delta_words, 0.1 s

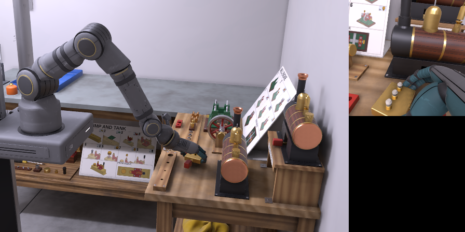R 91 602 1244, 25 79 57, 91 0 -41, 55, tips 13 5 104, 20 73 105, 5 73 105. Base. Camera 636, 1 34 94, 100 -4 0

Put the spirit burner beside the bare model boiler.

R right 3 up 1 near 11 cw 9 close 15t501513500i500494500m500491499 B500500500
